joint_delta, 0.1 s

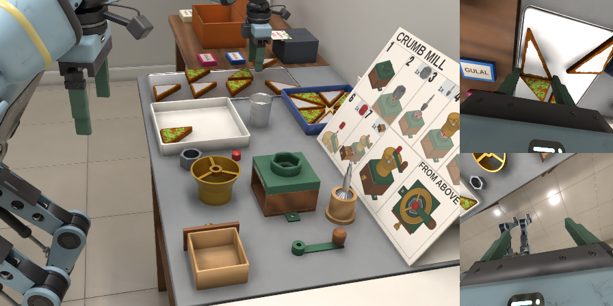R joints 154 68 -81 121 -57 115 -118, 354 -319 234, 0 0 -100, 0 -100 0, 110. L joints 134 41 -104 66 101 -88 37, 635 350 44, 0 0 -100, 23 -97 0, 63. Torso joints 330. Base. Camera 552 -973 580, 1 84 -54, 100 1 4

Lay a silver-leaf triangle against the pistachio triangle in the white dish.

R501500501499501501500500 L522503515527503471463497
